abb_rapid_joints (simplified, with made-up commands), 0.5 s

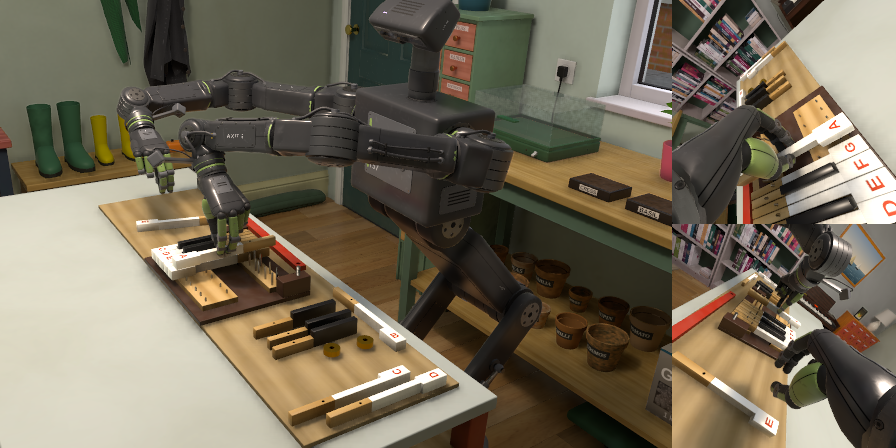R joints 89 62 -88 71 144 -79 -79, 498 -283 117, 1 30 -95, 11 95 30, 19, tips 15 30 124, 24 64 126, 7 63 125, -10 40 66, -22 39 60. L joints 103 -13 -109 55 96 -116 152, 497 9 89, -1 2 -100, 2 -100 -2, 7, tips 15 -36 124, 24 -58 126, 6 -58 125, -10 -42 56, -22 -42 51. Torso joints 350. Base. Camera 1024 1142 675, -53 -75 -40, -83 56 4
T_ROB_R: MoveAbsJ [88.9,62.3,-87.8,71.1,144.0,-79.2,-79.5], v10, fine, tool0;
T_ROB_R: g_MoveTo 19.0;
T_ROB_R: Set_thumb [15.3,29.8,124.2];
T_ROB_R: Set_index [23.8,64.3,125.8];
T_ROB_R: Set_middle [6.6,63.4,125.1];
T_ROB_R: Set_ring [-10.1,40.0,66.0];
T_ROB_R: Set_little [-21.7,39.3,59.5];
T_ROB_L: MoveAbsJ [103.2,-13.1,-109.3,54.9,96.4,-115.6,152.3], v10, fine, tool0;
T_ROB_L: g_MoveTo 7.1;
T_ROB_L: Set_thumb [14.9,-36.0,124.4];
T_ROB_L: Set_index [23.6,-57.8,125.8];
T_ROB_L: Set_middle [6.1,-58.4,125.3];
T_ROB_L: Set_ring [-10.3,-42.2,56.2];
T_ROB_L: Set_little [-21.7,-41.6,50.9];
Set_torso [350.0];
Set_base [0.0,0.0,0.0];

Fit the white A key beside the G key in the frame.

T_ROB_R: MoveAbsJ [88.7,62.4,-87.8,71.1,144.0,-79.1,-79.6], v10, fine, tool0;
T_ROB_R: Set_thumb [15.2,30.3,124.3];
T_ROB_R: Set_middle [6.6,63.2,125.3];
T_ROB_R: Set_little [-20.9,38.8,59.6];
T_ROB_L: MoveAbsJ [101.1,-12.4,-107.5,56.2,92.5,-115.8,153.6], v20, fine, tool0;
T_ROB_L: g_MoveTo 0.0;
T_ROB_L: Set_thumb [16.6,-50.5,119.8];
T_ROB_L: Set_index [22.3,-50.1,123.2];
T_ROB_L: Set_middle [5.9,-52.0,122.6];
T_ROB_L: Set_ring [-10.1,-42.1,56.4];
T_ROB_L: Set_little [-21.3,-41.5,50.9];
Set_torso [350.9];
Set_base [0.1,-0.1,0.0];
